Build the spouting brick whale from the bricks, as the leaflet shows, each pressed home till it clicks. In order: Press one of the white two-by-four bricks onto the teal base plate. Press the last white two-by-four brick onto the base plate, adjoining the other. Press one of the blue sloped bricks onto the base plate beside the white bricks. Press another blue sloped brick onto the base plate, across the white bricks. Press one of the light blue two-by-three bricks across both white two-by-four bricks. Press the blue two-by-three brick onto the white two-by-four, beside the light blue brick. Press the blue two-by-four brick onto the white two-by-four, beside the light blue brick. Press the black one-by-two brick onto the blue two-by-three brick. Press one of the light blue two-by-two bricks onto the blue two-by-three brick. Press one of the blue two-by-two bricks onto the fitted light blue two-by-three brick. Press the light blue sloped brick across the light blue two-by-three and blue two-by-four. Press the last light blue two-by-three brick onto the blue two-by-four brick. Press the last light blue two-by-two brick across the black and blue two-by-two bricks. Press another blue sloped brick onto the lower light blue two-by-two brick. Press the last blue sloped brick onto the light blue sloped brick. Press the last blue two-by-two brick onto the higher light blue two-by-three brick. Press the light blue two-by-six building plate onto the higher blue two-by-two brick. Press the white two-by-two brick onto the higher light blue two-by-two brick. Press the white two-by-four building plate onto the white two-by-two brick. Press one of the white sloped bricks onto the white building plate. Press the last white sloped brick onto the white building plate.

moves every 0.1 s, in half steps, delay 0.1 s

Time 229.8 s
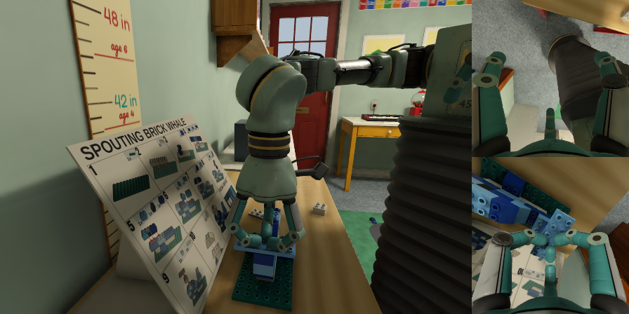C516 R513563336500600499476499403012t500486632i512507632m488507632e537495404 L592505326500600500447500585142t500582647i571459647m429459647e619464266

hold
Ri501500502m499500502
Rt500499502
Ri501501502m498500502
R502504506
R502494506
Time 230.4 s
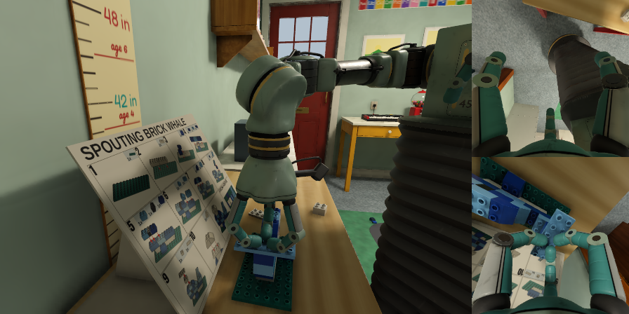C516 R513563336500600499476499403012t500486632i512507632m488507632e537496404 L592505326500600500447500585142t500582647i571459647m429459647e619464266

R502484506t500498502
R504472505
R503464503t500499500
R503464503t500501499i500500499m501500499
R503468503t500501499
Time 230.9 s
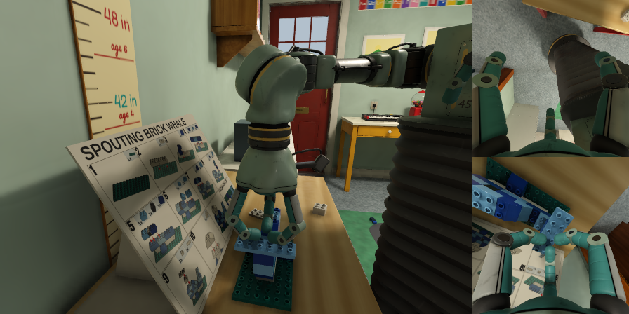C516 R513558336500600500476500403014t500485633i513508633m487507633e537492404 L592505326500600500447500585142t500582647i571459647m429459647e619464266

R503476503
R503484503
hold
hold
hold
